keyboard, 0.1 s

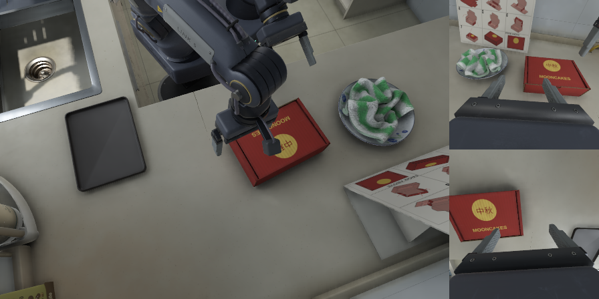R 38 594 247, -5 100 -3, -88 -6 -47, 106. L 184 617 452, 42 44 -79, -88 0 -47, 80. Base. Camera 748, 0 94 35, 100 0 0

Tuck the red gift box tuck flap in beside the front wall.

R> a4 r2 s1
